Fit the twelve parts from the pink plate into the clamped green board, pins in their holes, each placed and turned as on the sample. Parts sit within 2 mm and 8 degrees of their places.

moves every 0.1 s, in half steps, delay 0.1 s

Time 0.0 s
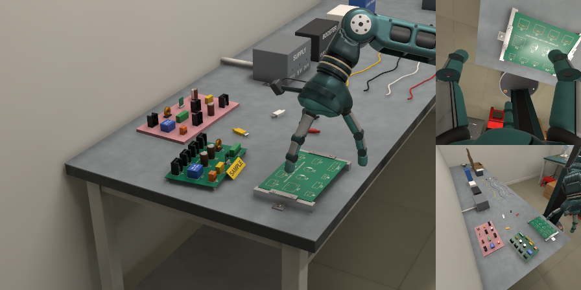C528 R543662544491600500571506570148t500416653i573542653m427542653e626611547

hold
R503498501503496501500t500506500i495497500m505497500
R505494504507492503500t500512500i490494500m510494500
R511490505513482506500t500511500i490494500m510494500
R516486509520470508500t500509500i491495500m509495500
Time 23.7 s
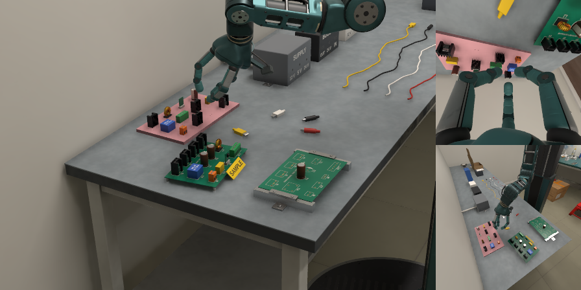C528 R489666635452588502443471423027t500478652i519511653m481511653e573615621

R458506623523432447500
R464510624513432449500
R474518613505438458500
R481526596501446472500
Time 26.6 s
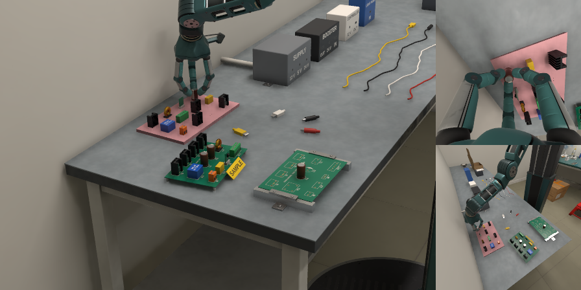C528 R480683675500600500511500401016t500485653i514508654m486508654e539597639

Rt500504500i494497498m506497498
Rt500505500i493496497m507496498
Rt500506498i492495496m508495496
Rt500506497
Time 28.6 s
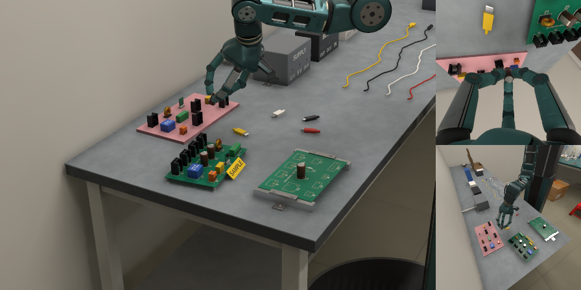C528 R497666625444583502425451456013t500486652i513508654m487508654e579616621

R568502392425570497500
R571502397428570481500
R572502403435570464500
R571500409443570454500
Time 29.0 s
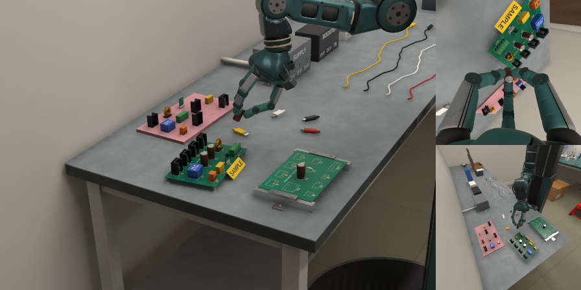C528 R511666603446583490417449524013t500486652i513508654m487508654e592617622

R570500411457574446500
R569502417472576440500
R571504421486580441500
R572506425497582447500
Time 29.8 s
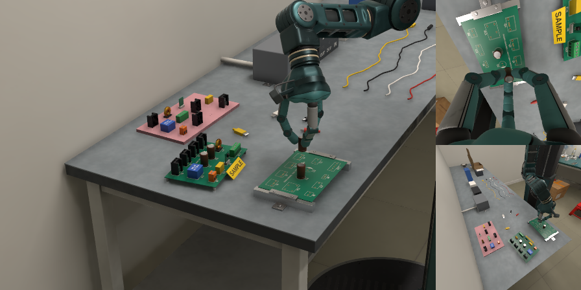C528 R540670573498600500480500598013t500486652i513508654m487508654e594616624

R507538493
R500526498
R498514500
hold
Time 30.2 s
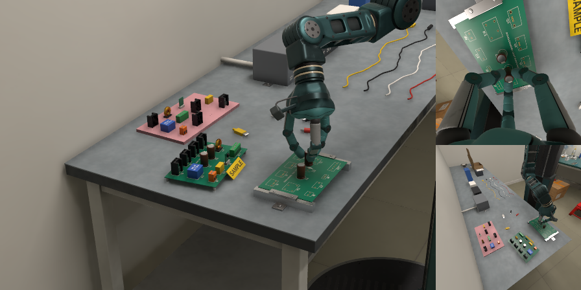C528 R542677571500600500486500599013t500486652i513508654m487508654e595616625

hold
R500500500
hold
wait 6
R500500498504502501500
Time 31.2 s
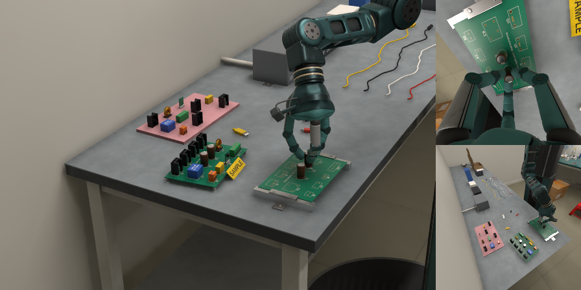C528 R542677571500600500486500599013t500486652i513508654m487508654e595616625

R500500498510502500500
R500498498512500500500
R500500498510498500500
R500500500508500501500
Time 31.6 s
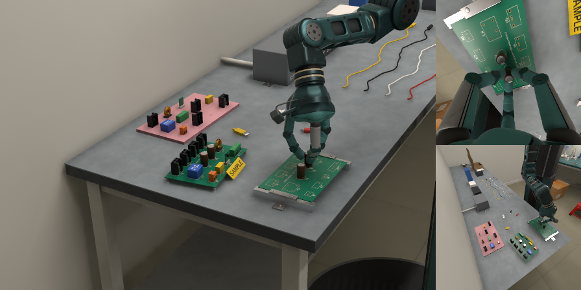C528 R542677571500600506487494599013t500486652i513508654m487508654e594616624

R500500500504500501500
hold
hold
hold
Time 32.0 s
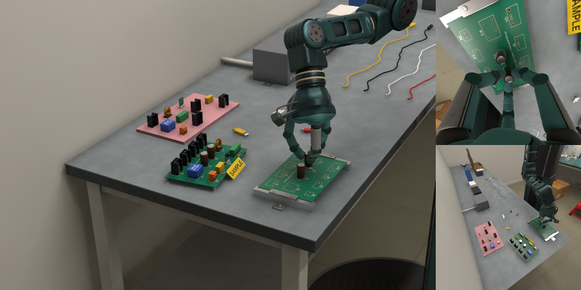C528 R542677571500600509487491599013t500486652i513508654m487508654e593616623

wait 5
R500502500
R500504500
R500506500
R500506500
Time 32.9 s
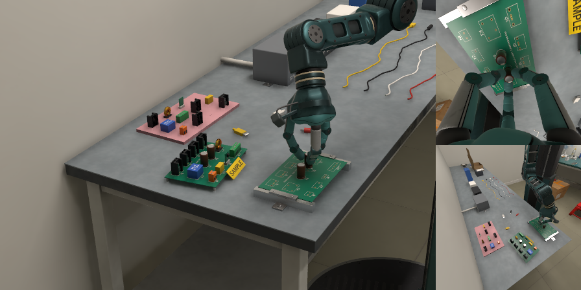C528 R542678571500600509487491599013t500486652i513508654m487508654e593616623

R500506500
R500506500
R500506500
R500504500
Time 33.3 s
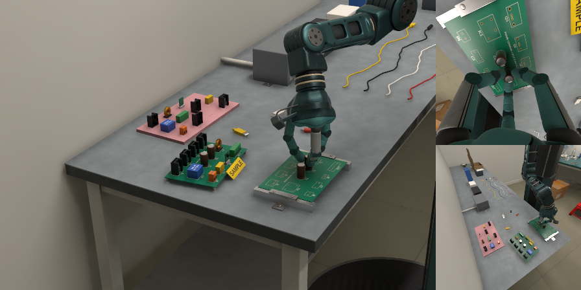C528 R542679571500600509487491599013t500486652i513508654m487508654e593616623

R500504500
hold
hold
Rt500495500i504502500m496502500
Rt500495499
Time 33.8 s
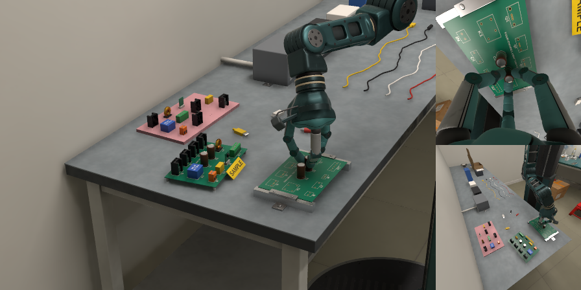C528 R542680571499600509487491599013t500486652i513508654m487508654e593616623

hold
Rt500497500i504502500m497502500
Rt500499501i502501499m498501499
hold
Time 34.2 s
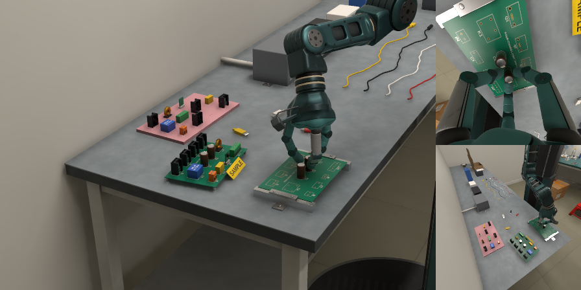C528 R542680571500600509487491599022t500481651i517510654m483510654e593616623

Rt500500501
hold
hold
R500490500t500497500i502501499m499501499
R498476502
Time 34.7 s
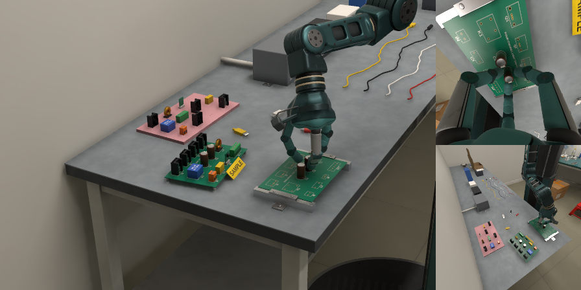C528 R542680571500600509487491599025t500480652i518510653m482511653e593616623

R493458505500494502500t500498500i501501500m499501500
R486444512497482504500
R465450528492458513500
R443466547488434524500
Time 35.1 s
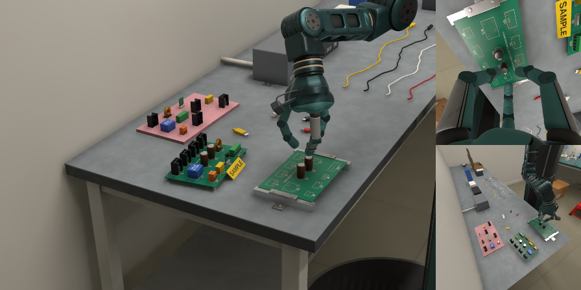C528 R540670573496600507477492597028t500477652i520511652m480511653e593616623

R433482559490422537500
R428490565496418546500
R429496569507418552500
R428498573519420554500
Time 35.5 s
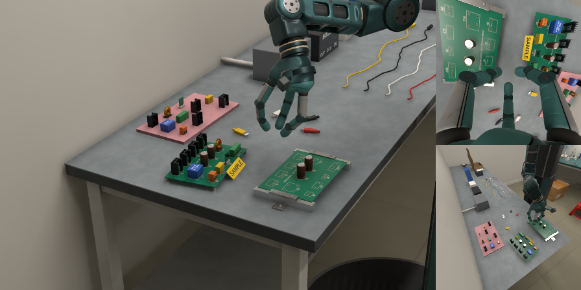C528 R525667585469595491432484571028t500478652i520511653m480511653e593616623

R425500578534420549500
R424502584548422541500
R421502590560422529500
R423502594567424514500
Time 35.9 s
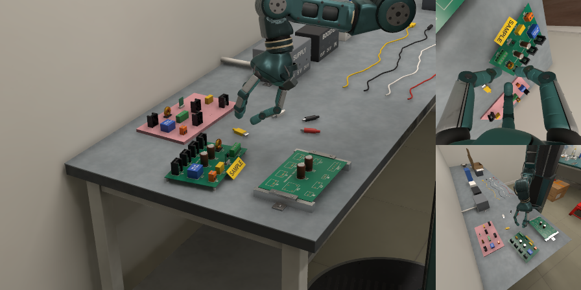C528 R509666602446583488416448516028t500478652i520511653m480511653e591617622

R426500597565424497500
R428498599564424481500
R432498602556424469500
R435498604548422460500
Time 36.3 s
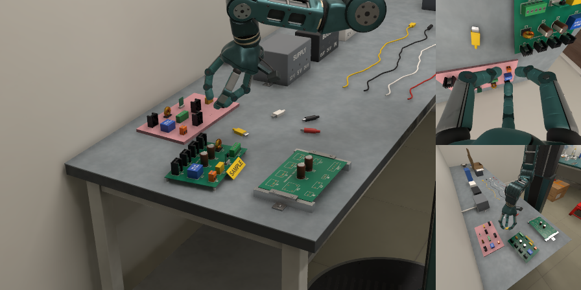C528 R494666623455589497425460447028t500478652i519511653m480511653e575615620

R439504605537418454500
R443508606525416452500
R452516601515422458500
R462524591507432469500
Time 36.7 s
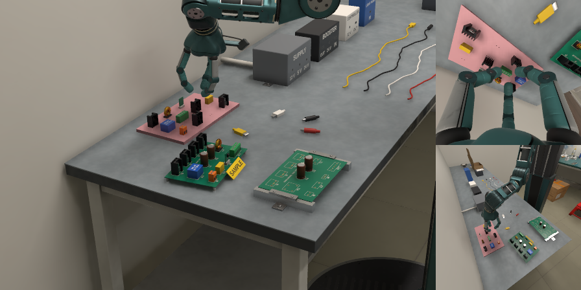C528 R483668645488599500463495407028t500478652i519511652m480511653e552608624

R475534563503450482500
R483538538503468492500
R491534515502484498500
R495524503
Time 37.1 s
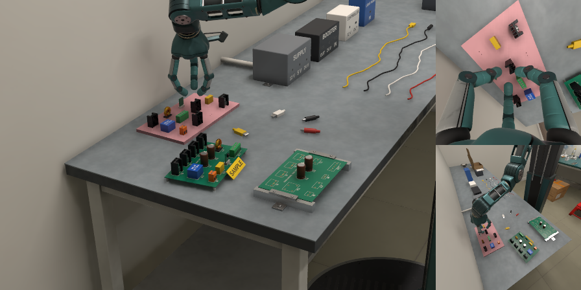C528 R479676657501600499493500400028t500478652i519511652m480511653e541601629

R498514500
R498506500
hold
hold
hold
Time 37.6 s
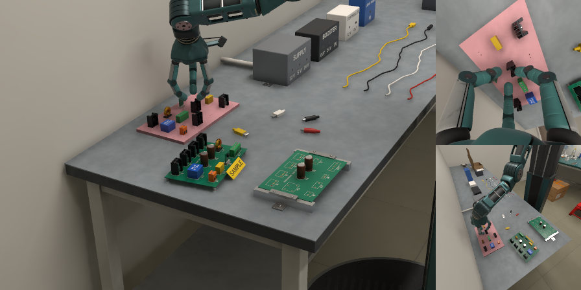C528 R479678658500600500494500400028t500478652i519511652m480511653e540599630

Rt500503501i504502500m502499500
hold
Rt500502500i504502500m502499500
Ri505503500
hold
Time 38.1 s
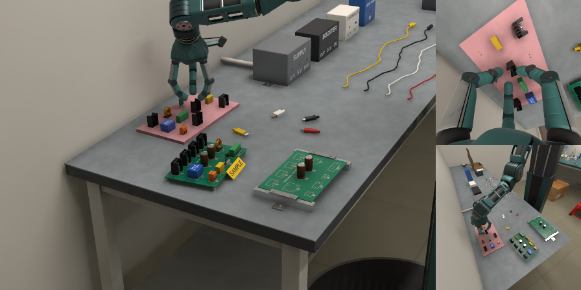C528 R479678658500600500494500400028t500480653i523513653m482510653e540599630

hold
hold
hold
hold
R498504500
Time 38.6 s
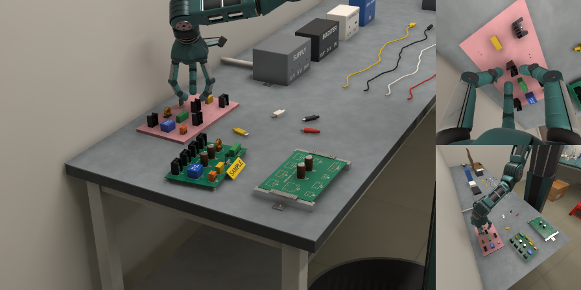C528 R479678658500600500494500400031t500480652i527515653m483510653e540599630

R498508498
R498514498
R498520500
R500518500
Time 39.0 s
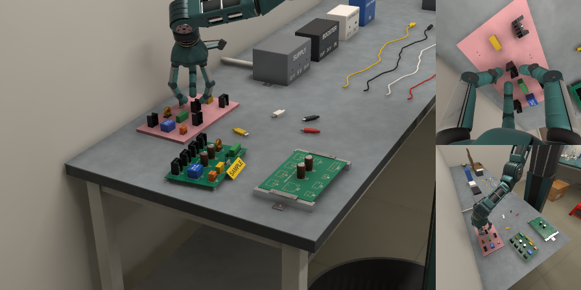C528 R479680657500600500494500400031t500480652i527515653m483510653e538599630

R500512500
R500506500
hold
hold
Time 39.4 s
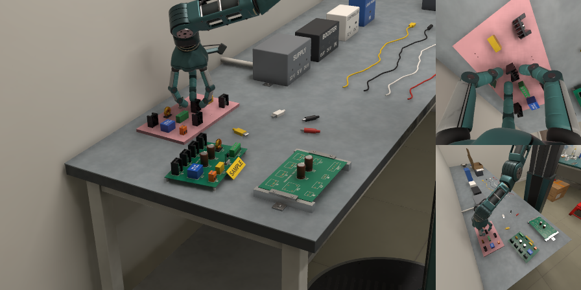C528 R479683657500600500494500400031t500480652i527515653m483510653e537597630

hold
Rt500505501i496498501m504498501
hold
Rt500506500i496497500
Rt500504499i494497499m505497499
Rt500503499
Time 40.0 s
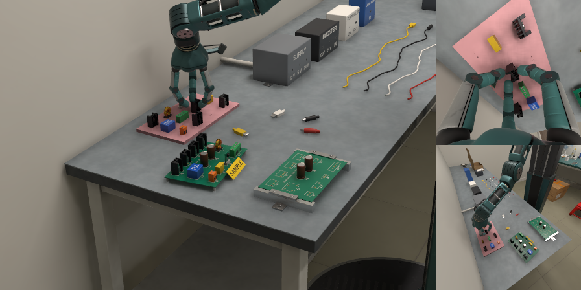C528 R479683657500600500494500400022t500485653i523514653m486508654e537597630

hold
Ri496498499m502499499
Rt500502500i494497499m503498499
Rm504498498
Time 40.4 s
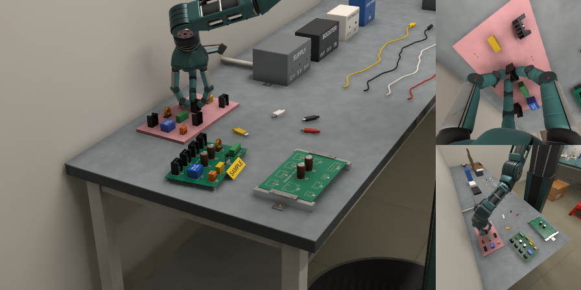C528 R479683657500600500494500400017t500487653i521512653m488507653e537597630

Rt500503499i494496498
Ri493496497m504497497
Rt500503498
R500498500
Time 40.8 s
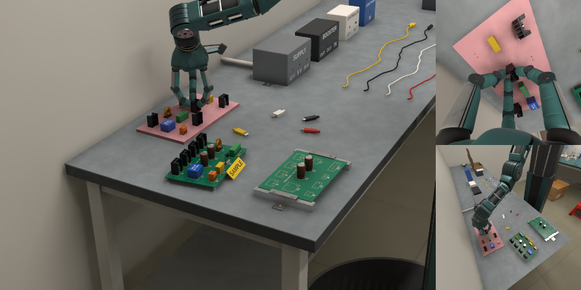C528 R479683657500600500494500400015t500488653i520512653m490506652e537597630

R500490500
R500478500
R501456494502504502500
R505440483501514504500
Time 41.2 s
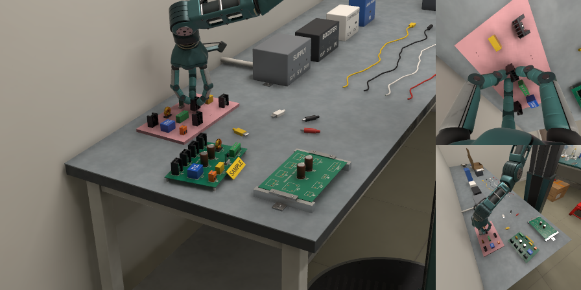C528 R479680657500600500494500400014t500489652i520512653m491505652e538598630

R517442448501540516500
R527456413499566530500
R537474393491582541500
R540486387482588548500
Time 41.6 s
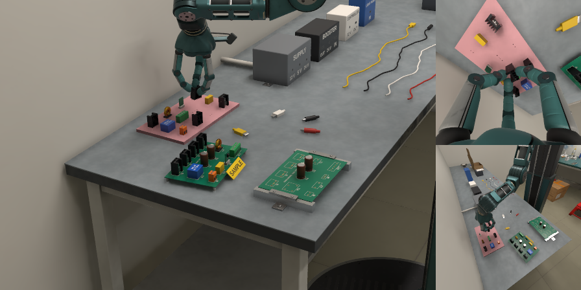C528 R481669647488599502467498406014t500489652i520512653m491505651e548605625

R545496390470588545500
R547502392458586541500
R551504395446584531500
R553504395435582521500
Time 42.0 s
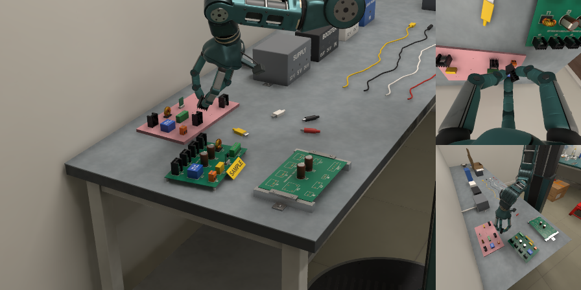C528 R489667624457590501424464445014t500489652i520512653m491505651e566613619

R555504396432582504500
R559502397431582488500
R560500401436584473500
R561500407444584460500
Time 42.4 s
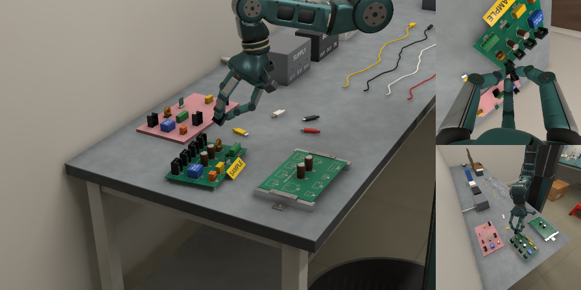C528 R501667602449585490415451517014t500489652i520512653m491505651e580616620

R558500413458584452500
R559500417469586446500
R561502419483590444500
R562506423495590448500
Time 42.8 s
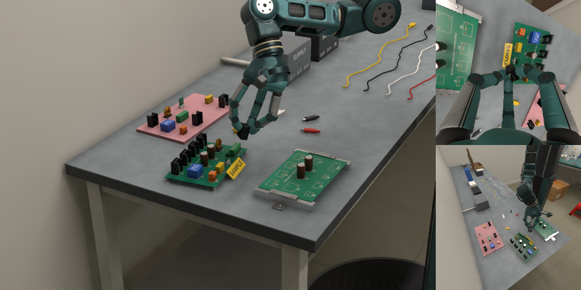C528 R514667583470595488435489576014t500489652i520512653m491505651e583616620

R561512431501584460500
R557518443505576470500
R539532464505552483500
R522542481503528492500
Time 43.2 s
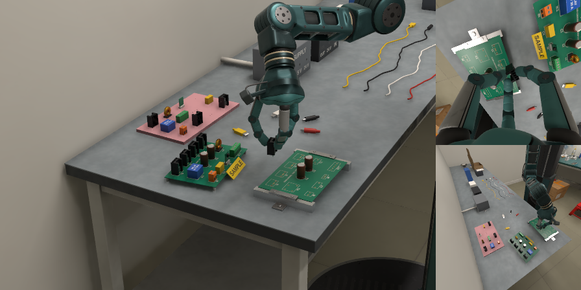C528 R527669569496600499490501599014t500489652i520512653m491505651e585616619

R507538493500512498500
R502526498
R500514502
R500506500
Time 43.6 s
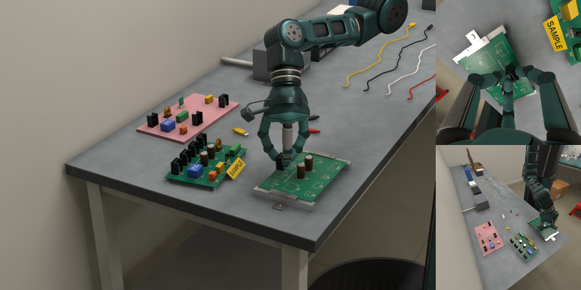C528 R530677567500600501503499600014t500489652i520512653m491505651e586616619

hold
hold
hold
hold
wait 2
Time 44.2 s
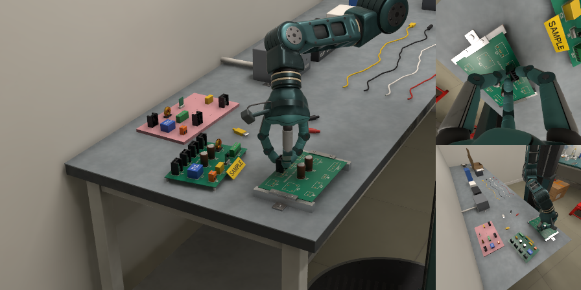C528 R530677567500600500503500600014t500489652i520512653m491505651e586616619

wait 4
R500502500501502504500
R500504500503504507500
R500506500
R500506500
R500508502
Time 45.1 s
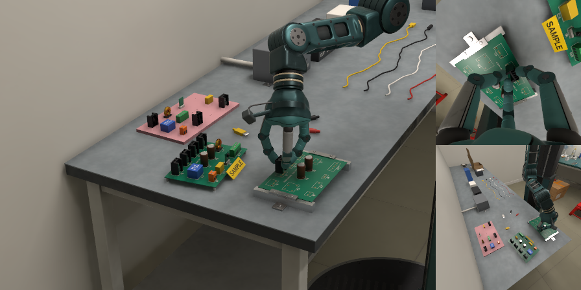C528 R530678567497600502504499600014t500489652i520512653m491505651e587616620

R500506500
R500506500
R500504500
R500504500
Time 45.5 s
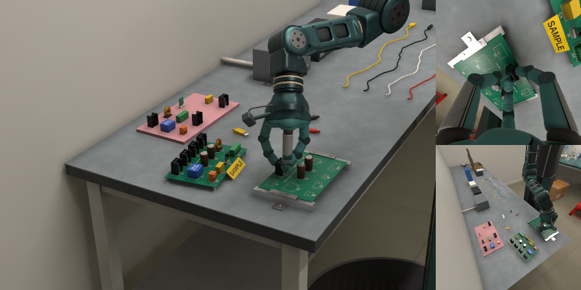C528 R530680567497600502504499600014t500489652i520512653m491505651e587616620

hold
hold
Rt500495499i504502500m496502500
hold
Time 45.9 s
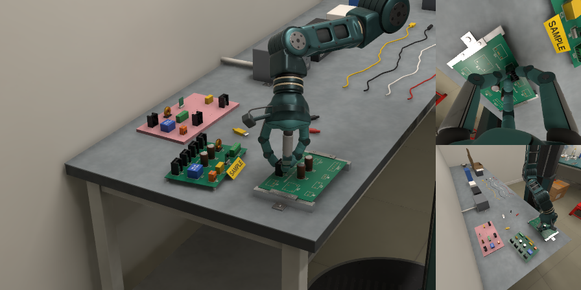C528 R530680567497600501504499600013t500489652i520512653m491505651e587616620

Rt500495499i504502499
Rt500496501i503502500m496502500
Ri502501500m496502500
Rt500499501m497501501
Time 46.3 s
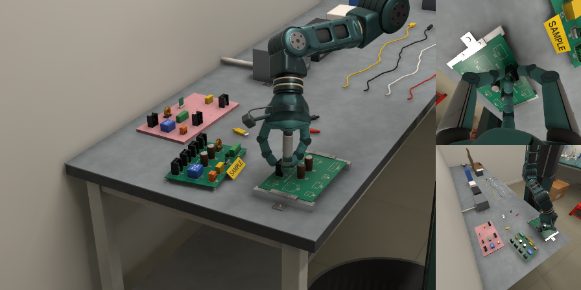C528 R530680567497600502504499600023t500483651i524514653m487508651e587616620

hold
Rm500500501
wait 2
R500490500
R500478502500498500500
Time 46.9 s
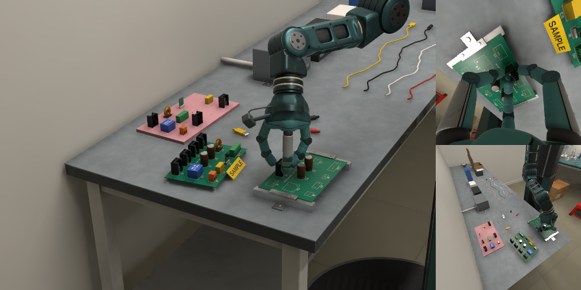C528 R530680567497600502504499600026t500482652i525514653m484509652e587616620

R497460506500492500500
R492446513498482502500
R478452533494458511500
R466468555492432521500
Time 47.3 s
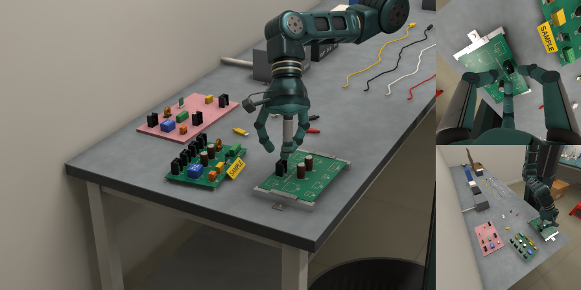C528 R528671569495600500494500600026t500482652i525514653m484509652e587616620

R458482566495418530500
R453488571499412538500
R455494573509412544500
R455498573518412548500
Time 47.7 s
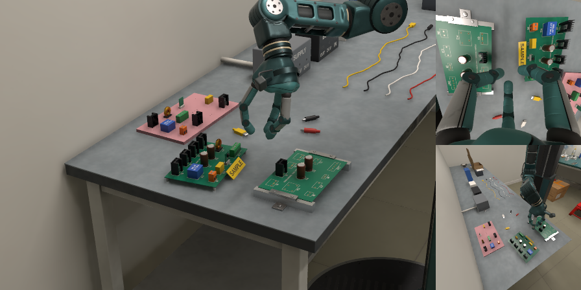C528 R519667583475596488439494579026t500482652i525514653m484509652e586616620

R454502575530414548500
R454502577541416546500
R455502584552418539500
R454502587561420533500
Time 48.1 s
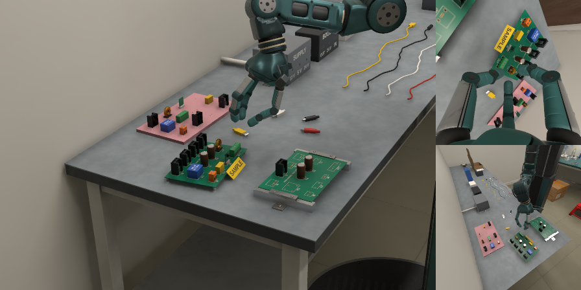C528 R509667599452587485413457525026t500482652i525514653m484509652e586616621

R454500589567420522500
R456498592571420510500
R458498592571420498500
R459498594569418488500
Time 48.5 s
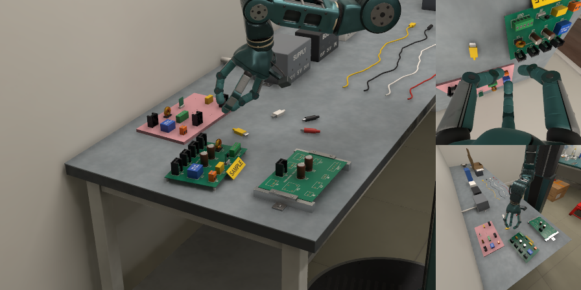C528 R500667618448585494426451453026t500482652i525514653m484509652e583616621

R461498597563416476500
R463498597554416469500
R465498597543414463500
R469500596534412459500
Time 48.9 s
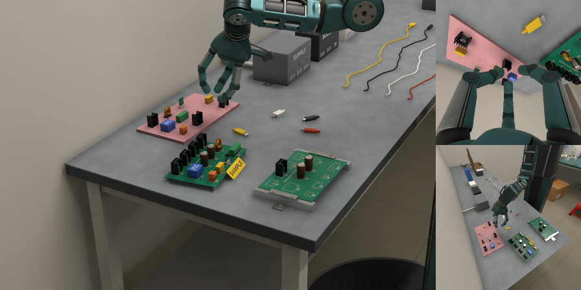C528 R493667638465594503467491406026t500482652i525514653m484509652e575615621

R473504597523408459500
R477510596515410462500
R483516586507418471500
R487522573501430480500
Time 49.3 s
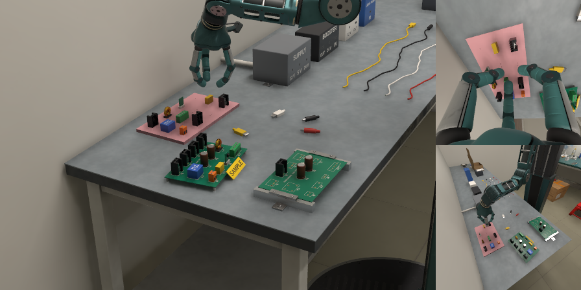C528 R489669658493600502530504405026t500482652i525514653m484509652e565612626

R491532551500450490500
R495536532499470496500
R498530512500486500500
R499520504
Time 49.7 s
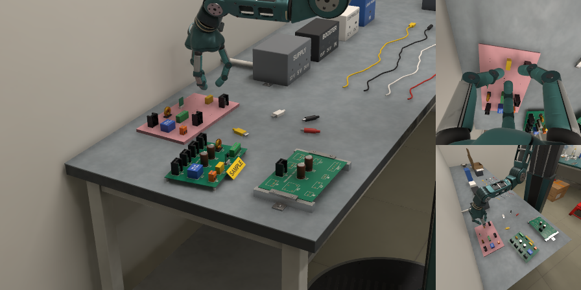C528 R488676668501600499559499419026t500482652i525514653m484509652e560611632

R500514498
hold
R498502500
hold
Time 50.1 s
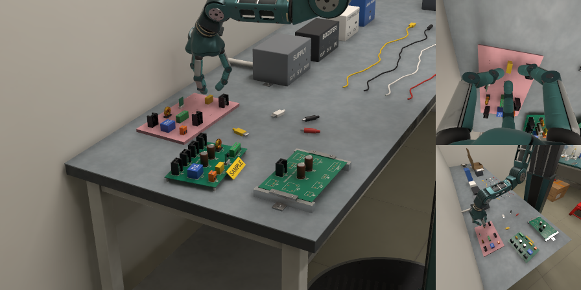C528 R488678668500600500559500419026t500482652i525514653m484509652e560610632

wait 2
R502504500t500495500i495497499m496503500
R502512498
R502524498
R500530500i498499500
